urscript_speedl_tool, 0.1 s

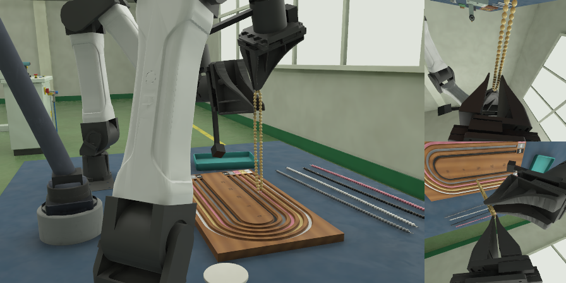R 79 42 710, 20 90 39, -45 -27 85, 4. L 77 87 715, 56 -10 -82, 82 -8 57, 23. Camera 272, 0 20 98, 100 2 0

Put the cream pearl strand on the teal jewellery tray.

speedl(in_tool([0.000, 0.000, 0.000, 0.00, 0.00, 0.00]), a=5) # right
rq_move(243) # right
speedl(in_tool([-0.001, 0.001, 0.006, 0.01, 0.00, 0.03]), a=5) # left
rq_move(191) # left
